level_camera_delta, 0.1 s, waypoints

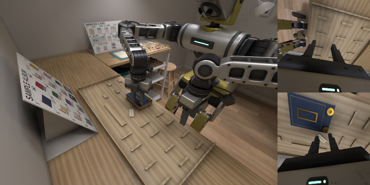R 4 395 471, 0 100 0, 91 0 -42, 30. L 192 357 327, 0 100 0, -79 0 -62, 50. Base. Camera 472, 1 59 80, 100 -2 0

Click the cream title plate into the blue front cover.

R494501496500418500500 L500500500500499500500 B500500500
